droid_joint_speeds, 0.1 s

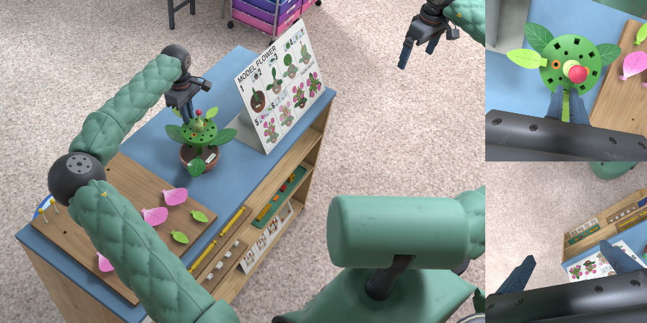R joints 37 102 -12 112 -70 110 -160, 494 -650 429, 0 0 -100, 0 100 0, 110. L joints 101 12 -103 74 114 -84 80, 854 -114 189, -16 -7 -98, -36 93 0, 12. Torso joints 616. Camera -77 450 1293, 48 -42 -77, -60 -80 5

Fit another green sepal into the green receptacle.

[0.00, 0.00, 0.00, 0.00, 0.00, 0.00, 0.00, 0.00, -0.04, 0.00, -0.01, 0.00, -0.03, 0.02, 0.00, 1.00, 0.000]
